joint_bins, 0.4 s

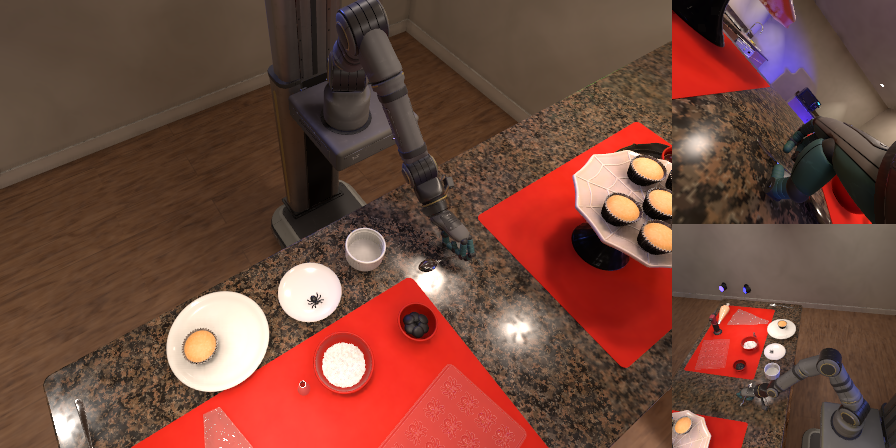R joints 34 29 28 117 4 -21 -20, 583 -45 7, 37 -3 -93, 93 -1 37, 12, tips 14 22 90, 14 56 92, 5 37 62. Torso joints 540. Camera 786 -526 821, -44 30 -85, 55 84 2

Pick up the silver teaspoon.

93 118 89 128 101 131 171 49 129 127 129 128 128 128 128 128 128 128
